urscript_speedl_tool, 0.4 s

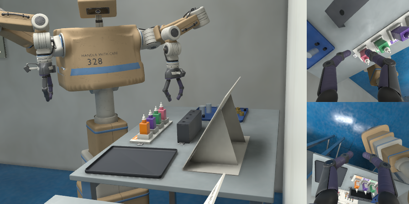R -457 286 1504, 0 100 0, -4 0 100, 23, tips 0 -20 146, 0 20 146. L 82 361 1722, 0 100 -1, -81 -1 -59, 35, tips 0 26 146, 0 -26 146. Base. Camera 1357, -1 21 98, 100 5 0

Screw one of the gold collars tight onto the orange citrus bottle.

speedl(in_tool([0.000, 0.000, 0.000, 0.00, 0.00, 0.00]), a=5) # right
rq_move(209) # right
set_thumb([0.000, 0.000, 0.000]) # right
set_index([0.000, 0.000, 0.000]) # right
speedl(in_tool([0.043, -0.200, 0.043, 0.00, -0.01, -1.74]), a=5) # left
rq_move(184) # left
set_thumb([0.000, 0.000, 0.000]) # left
set_index([0.000, 0.000, 0.000]) # left
set_base([0.000, 0.000, 0.000])
